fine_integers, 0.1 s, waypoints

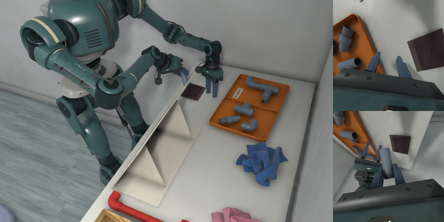R 352 202 944, 29 64 -71, -89 -10 -45, 26. L 464 263 835, 12 -23 -97, -85 47 -22, 45. Base. Camera 977 -739 1726, -46 59 -66, 82 57 -7
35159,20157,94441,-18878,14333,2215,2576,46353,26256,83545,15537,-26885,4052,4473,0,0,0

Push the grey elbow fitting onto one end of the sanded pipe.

35398,17778,97126,-20047,12458,298,0,51867,23408,83556,12544,-30336,3013,4473,1,0,-8
